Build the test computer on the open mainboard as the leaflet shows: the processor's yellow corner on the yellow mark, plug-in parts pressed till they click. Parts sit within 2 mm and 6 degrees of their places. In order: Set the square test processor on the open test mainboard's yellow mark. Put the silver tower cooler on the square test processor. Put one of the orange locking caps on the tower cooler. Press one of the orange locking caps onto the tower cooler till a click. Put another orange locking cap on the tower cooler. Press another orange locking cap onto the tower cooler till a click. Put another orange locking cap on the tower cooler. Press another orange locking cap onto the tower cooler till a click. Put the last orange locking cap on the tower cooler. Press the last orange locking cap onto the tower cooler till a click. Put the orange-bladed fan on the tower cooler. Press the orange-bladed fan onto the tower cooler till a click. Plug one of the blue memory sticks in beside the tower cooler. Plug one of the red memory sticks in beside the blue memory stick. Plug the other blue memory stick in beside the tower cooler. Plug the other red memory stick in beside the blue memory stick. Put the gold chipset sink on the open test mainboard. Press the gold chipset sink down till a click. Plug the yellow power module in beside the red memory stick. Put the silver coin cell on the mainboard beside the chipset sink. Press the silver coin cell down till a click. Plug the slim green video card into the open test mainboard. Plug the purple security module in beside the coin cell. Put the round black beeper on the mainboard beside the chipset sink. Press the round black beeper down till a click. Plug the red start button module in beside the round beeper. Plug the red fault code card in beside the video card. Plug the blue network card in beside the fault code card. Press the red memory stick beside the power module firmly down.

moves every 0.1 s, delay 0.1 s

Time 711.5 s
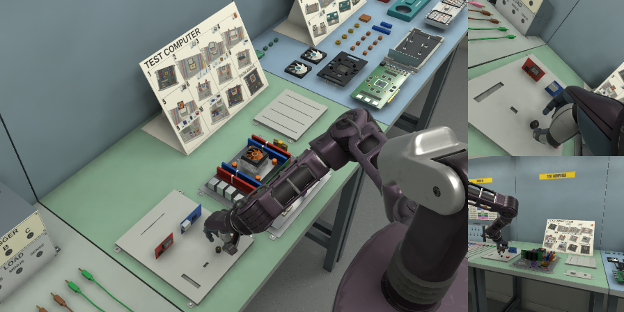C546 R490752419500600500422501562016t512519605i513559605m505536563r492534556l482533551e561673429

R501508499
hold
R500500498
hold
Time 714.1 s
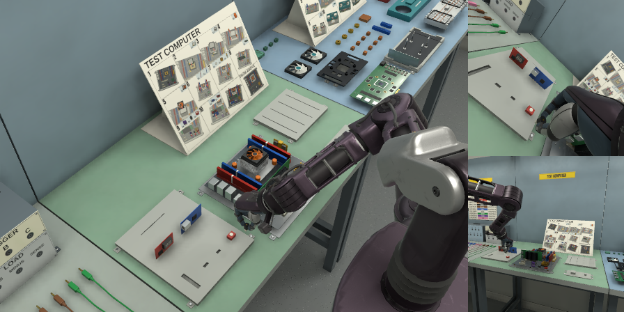C546 R510743428500600500422500562002t513529604i513550605m505537554r492534549l482533545e581664431

R555500534
R550500540
R547500545
R543500550r500501499l500501499
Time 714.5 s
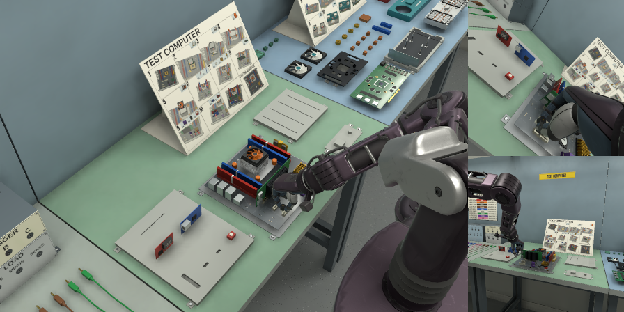C546 R533743443500600500421500562003t513529604i513550605m505538553r492535548l482534544e602658426

R537500550
R529501543
R520501533
R516502526
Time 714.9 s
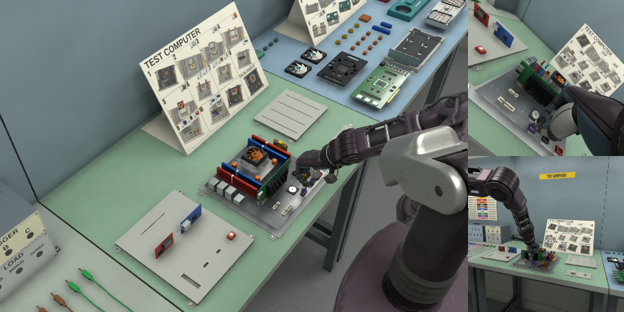C546 R546743461500600499422500562003t513529604i513550605m505538553r492535547l482535543e609655423

R514505522500499500500
R510514516
R506516509501500500500
R502511503
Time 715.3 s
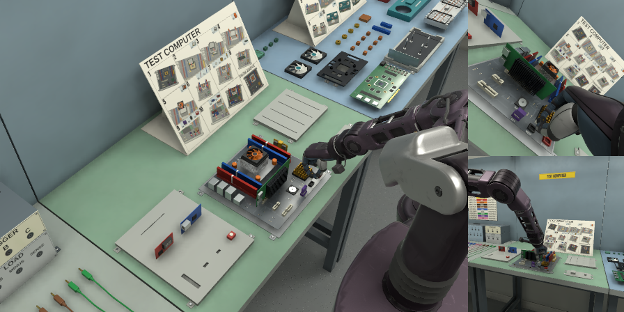C546 R553747471500600499421500561003t513529604i513550605m505538553r492535547l482535543e606656424

hold
hold
hold
hold
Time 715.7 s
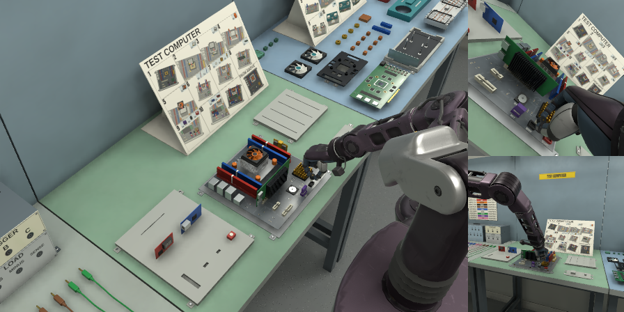C546 R553749472500600500421500562003t513529604i513550605m505538553r492535547l482535543e604657425

R499501498500502500500
R499502498500503500500e495497504
R499503497
R499504497
